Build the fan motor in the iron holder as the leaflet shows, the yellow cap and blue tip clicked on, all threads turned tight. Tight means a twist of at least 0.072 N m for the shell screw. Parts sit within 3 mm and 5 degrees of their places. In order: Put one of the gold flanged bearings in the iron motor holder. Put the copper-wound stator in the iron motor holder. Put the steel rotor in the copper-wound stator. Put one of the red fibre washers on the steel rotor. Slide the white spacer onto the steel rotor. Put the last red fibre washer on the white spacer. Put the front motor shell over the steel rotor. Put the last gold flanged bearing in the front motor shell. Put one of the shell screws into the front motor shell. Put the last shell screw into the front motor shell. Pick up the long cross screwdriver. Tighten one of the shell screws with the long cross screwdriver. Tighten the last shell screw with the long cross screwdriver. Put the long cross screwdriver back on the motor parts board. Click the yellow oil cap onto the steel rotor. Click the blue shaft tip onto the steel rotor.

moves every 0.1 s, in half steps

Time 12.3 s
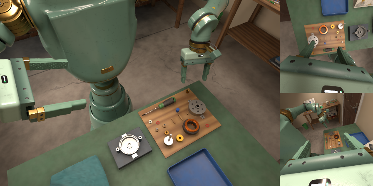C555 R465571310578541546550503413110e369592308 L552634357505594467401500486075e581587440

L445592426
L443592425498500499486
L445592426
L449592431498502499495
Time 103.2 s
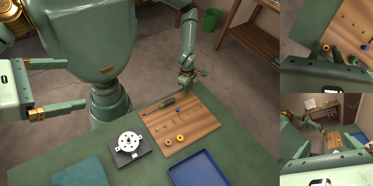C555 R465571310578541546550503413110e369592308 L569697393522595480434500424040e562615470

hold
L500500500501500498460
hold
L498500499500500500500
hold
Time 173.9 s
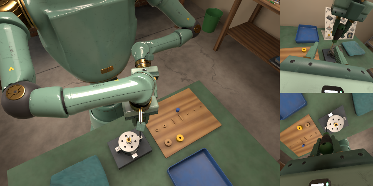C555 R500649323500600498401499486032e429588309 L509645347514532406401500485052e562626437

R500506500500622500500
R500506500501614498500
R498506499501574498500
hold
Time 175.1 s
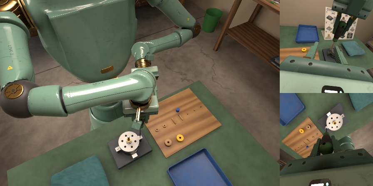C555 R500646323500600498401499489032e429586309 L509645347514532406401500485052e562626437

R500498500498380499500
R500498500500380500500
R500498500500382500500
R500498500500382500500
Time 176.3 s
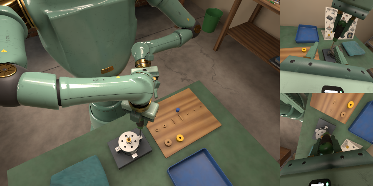C555 R499646323501600502596500471032e430572308 L509645346514533406401500485052e562626437

R499498502499382502500
R498498499499382502500
R499498502500380500500
R499498502500380500500
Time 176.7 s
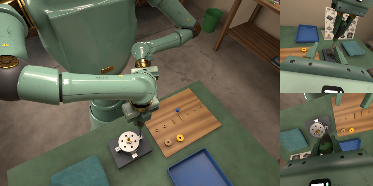C555 R499646323499600502584500555032e432568309 L509645346514533406401500485052e562626437

R497502501499380502500
R500504500499388502500
R500510500500430500500
R499514502500474500500
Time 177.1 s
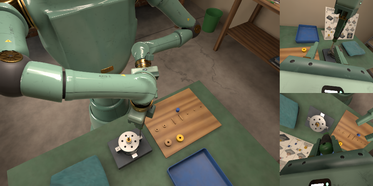C555 R499648323497600501534500594032e434566310 L509645347514533406401500485052e562626437

R497514501500504500500
R500510500500520500500
R500506500500556500500e497520496
R500506500500590500500
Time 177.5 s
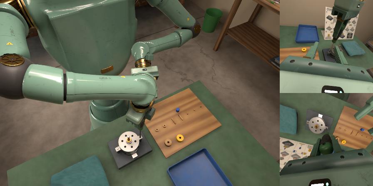C555 R499649323497600501551501586032e434568310 L509645347514532406401500485052e562626437

R498506499501608498500
R498506499501612498500
R498506499500614500500
R500506500500614500500
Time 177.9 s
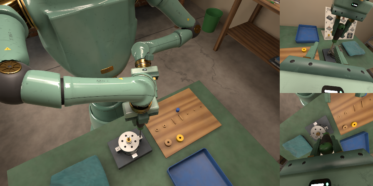C555 R499649323499600502597500524032e432571309 L509645347514532406401500485052e562626437

R498506499500612500500
R498506499501612498500
R498506499501614498500
R500508500500614500500
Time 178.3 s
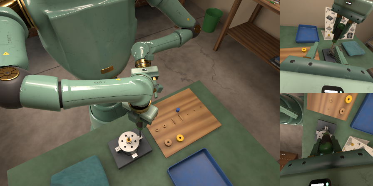C555 R499649323501600502584500446032e430574308 L509645347514533406401500485052e562626437

R501508498500612500500e492530498
R499508497500612500500
R498508499501614498500
R498508499501614498500
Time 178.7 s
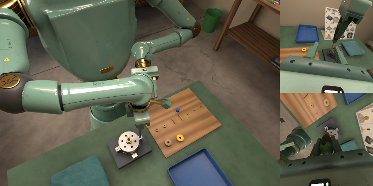C555 R500649323502600500509500400032e429579308 L509645347514532406401500485052e562626437

R498508499501612498500
R500508500500612500500
R500508500500612500500
R500508500501612498500
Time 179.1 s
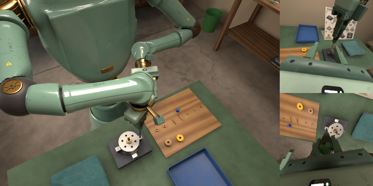C555 R500649323501600498434499425032e429583308 L509645347514532406401500485052e562626437

R498508499501614498500e495538504
R500508500501614498500
R500508500501614498500
R500508500500608500500
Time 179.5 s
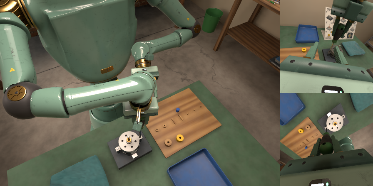C555 R500649323499600497400499496032e429589309 L509645347514532406401500485052e562626437

R500508500500590500500
R498508499501568498500
R498508499501538498500
hold
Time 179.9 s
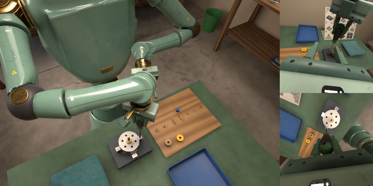C555 R500649322499600498406500535032e429592310 L509645347514532406401500485052e562626437

R499508502500504500500
hold
hold
R500508500500534500500
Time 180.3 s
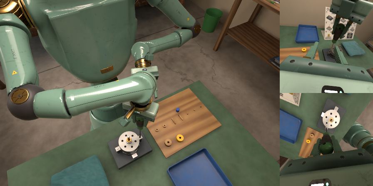C555 R500649323499600498408500538032e429592310 L509645347514532406401500485052e562626437

R500508500500566500500e501512503
R500508500500572500500e496512503
R498508499501560498500e498514503
R498508499501538498500
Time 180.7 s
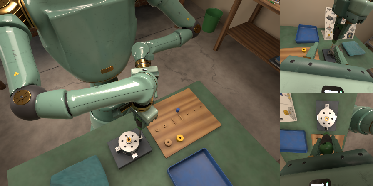C555 R500649323498600498431500572032e430594311 L509645347514532406401500485052e562626437

hold
R500508500500504500500
hold
R500506500
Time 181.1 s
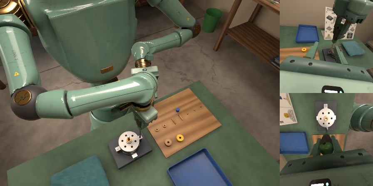C555 R500649323498600498436500576032e430594311 L509645347514532406401500485052e562626437

R498496499
R498484499500500500500
R500470500500492500500
R499454502500480500500
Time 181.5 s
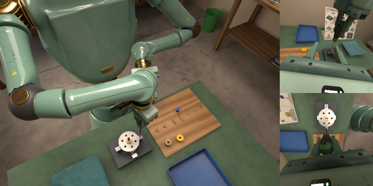C555 R500645323498600498432500574032e430592310 L509645346514533406401500485052e562626437

R499440502500456500500
R498424499500432500500
R490426497500414500500
R485436494500402500500
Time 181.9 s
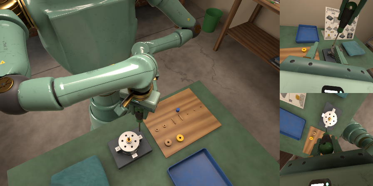C555 R498631322499600498405500530032e429580308 L509645346514532406401500485052e562626437

R478456490500396500500
R474472485500396500500
R472480484500396500500
R472480484499394502500
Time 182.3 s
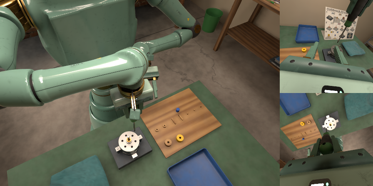C555 R493625319501600498411500455032e423570305 L509645346514533406401500485052e562626437

R471482486499394502500e470472492
R471484486500394500500e465476492
R469490485500394500500e467480493
R470496483500394500500
